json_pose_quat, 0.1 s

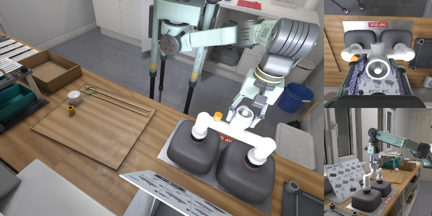R 670 326 272, 1 0 -100, 19 98 0, 56. Base. Camera 1087 167 659, -68 -15 -72, -29 95 7
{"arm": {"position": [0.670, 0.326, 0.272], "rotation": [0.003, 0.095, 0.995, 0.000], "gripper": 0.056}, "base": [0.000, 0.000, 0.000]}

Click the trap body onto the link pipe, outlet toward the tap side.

{"arm": {"position": [0.671, 0.327, 0.260], "rotation": [0.001, 0.095, 0.995, -0.002], "gripper": 0.046}}
